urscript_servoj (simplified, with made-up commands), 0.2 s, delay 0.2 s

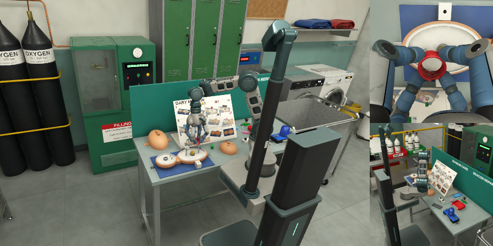R joints 33 -85 18 99 -30 69 35, 344 230 128, -23 0 -97, 70 70 -16, 35, tips 0 -26 157, 28 0 157, 0 28 157, -27 0 157. Torso joints 586. Base. Camera -634 792 836, 79 -39 -47, -42 -91 5
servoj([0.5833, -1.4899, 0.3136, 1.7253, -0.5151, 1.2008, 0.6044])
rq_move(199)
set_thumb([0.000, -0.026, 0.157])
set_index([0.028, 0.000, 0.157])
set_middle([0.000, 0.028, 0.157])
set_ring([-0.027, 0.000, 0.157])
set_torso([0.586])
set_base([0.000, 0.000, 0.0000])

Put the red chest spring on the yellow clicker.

servoj([0.5563, -1.5274, 0.4214, 1.7507, -0.4000, 1.0569, 0.5372])
rq_move(222)
set_thumb([0.000, -0.014, 0.152])
set_index([0.010, 0.000, 0.149])
set_middle([0.000, 0.010, 0.149])
set_ring([-0.008, 0.000, 0.149])
set_base([0.000, 0.000, -0.0006])
